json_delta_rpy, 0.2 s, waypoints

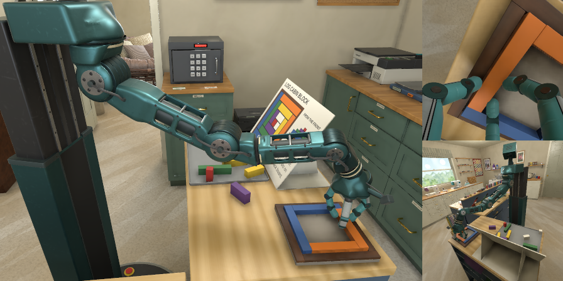R 725 8 34, 2 0 -100, -96 -27 -2, 31, tips 0 -26 152, 21 12 152, -19 11 152. Base. Camera 476 -660 589, -16 87 -46, 98 18 0

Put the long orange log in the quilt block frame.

{"arm": {"position": {"x": 0.9, "y": 0.5, "z": -1.1}, "rotation": {"roll": -0.1, "pitch": 0.2, "yaw": 0.0}, "grip": 0.24, "thumb": {"thumb_x": 0.0, "thumb_y": -3.0, "thumb_z": 0.0}, "index": {"index_x": 1.8, "index_y": 0.9, "index_z": -0.1}, "middle": {"middle_x": -1.7, "middle_y": 0.8, "middle_z": 0.1}}}
